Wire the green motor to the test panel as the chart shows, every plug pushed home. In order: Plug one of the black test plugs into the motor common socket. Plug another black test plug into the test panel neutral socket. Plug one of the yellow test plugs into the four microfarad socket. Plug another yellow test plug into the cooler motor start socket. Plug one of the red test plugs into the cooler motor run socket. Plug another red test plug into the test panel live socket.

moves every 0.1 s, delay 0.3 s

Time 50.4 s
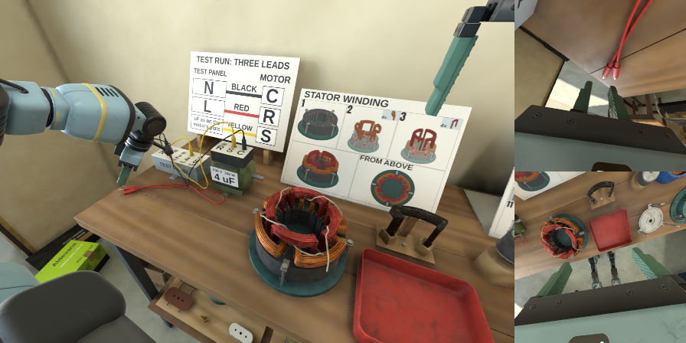C536 R561521299500600501587501450110e587493231 L393601374443582488520500402030e395525315

L500508500
L501504497
L501501494
L501500493
L501500494
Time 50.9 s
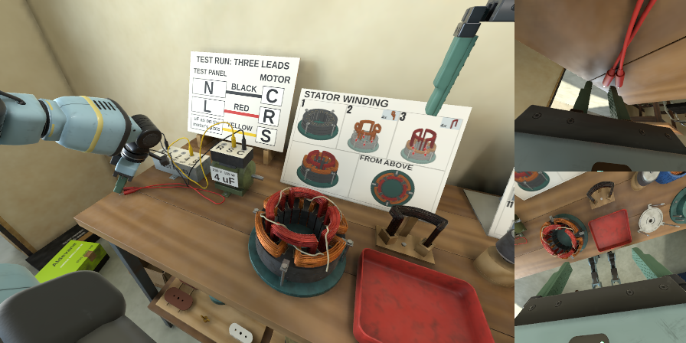C536 R561521299500600501587501450110e587493231 L390607373443582490517500402030e394527315

hold
L501500501
L501500507
L502500510
L505500507
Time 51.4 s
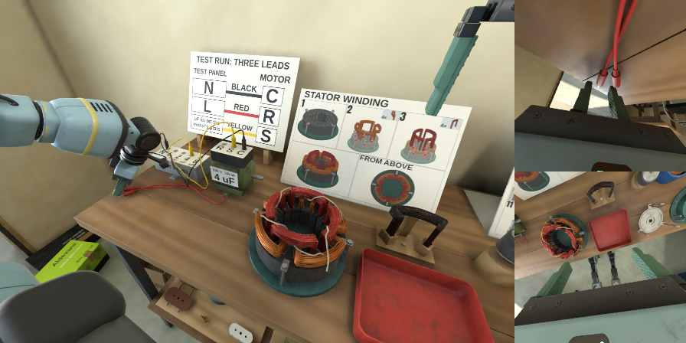C536 R561521299500600501587501450110e587493231 L391607371443582490517500402030e393527314

L508500504
L509500501
L509501500
L509501500
L508501500
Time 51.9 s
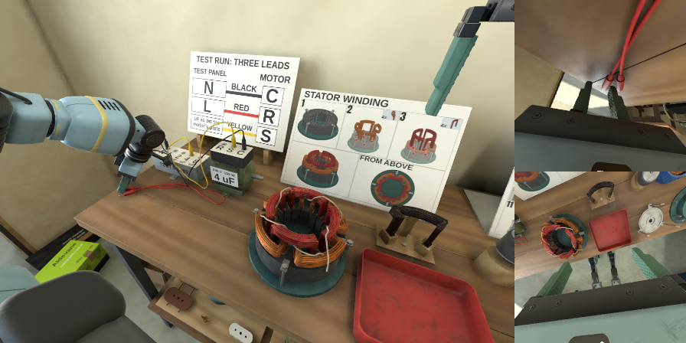C536 R561521299500600501587501450110e587493231 L394607374443582490517500402030e397527317

L506502500
L503502500
L502502500
hold
hold
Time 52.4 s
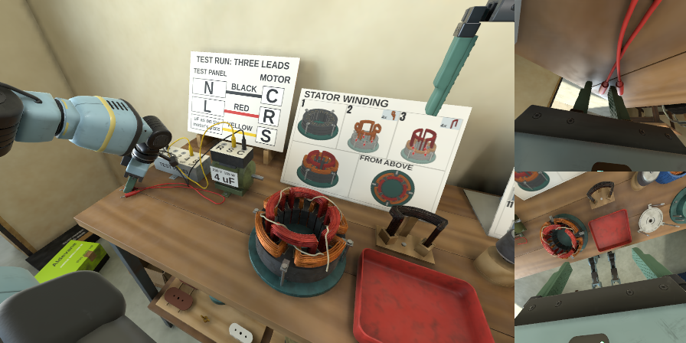C536 R561521299500600501587501450110e587493231 L397608374443582490517500402030e399527318

L503503500500500499470
hold
hold
L501504502
hold
hold
